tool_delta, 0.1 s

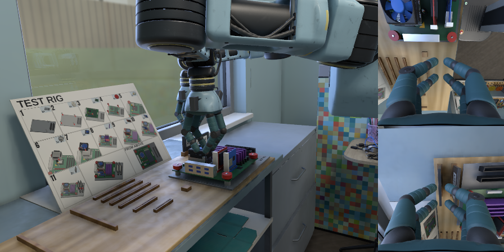R -4 228 1059, 0 100 0, 82 -1 -58, 14, tips 18 -15 131, 19 15 131, -19 15 131, -19 -15 131. L 28 209 713, 0 100 -3, 84 -2 -54, 8, tips 19 12 131, 19 -13 131, -19 -13 131, -19 13 131. Base. Camera 342, -1 22 98, 100 5 0

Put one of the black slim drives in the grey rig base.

R498499501501500500501t500500500i500500500m500500500r500500500 L500500500500500500501t500500500i500501500m500500500r500500500 B500500500
